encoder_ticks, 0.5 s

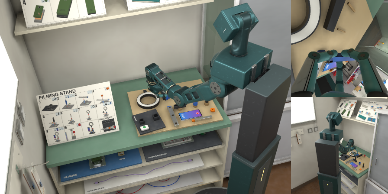R joints 7 42 64 -4 -101 118, 556 -156 94, -31 -58 -76, -51 -57 64, 18, tips 0 -15 150, 13 7 150, -19 11 152. Torso joints 671. Base. Camera -513 991 1375, 58 -51 -64, -71 -70 -7
2128,2524,2781,2005,904,3392,18,0,-15,150,13,7,150,-19,11,152,671,0,0,2048

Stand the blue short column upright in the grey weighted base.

2051,2550,2700,1857,839,3262,3,0,-7,146,1,0,143,-1,1,143,671,0,0,2048
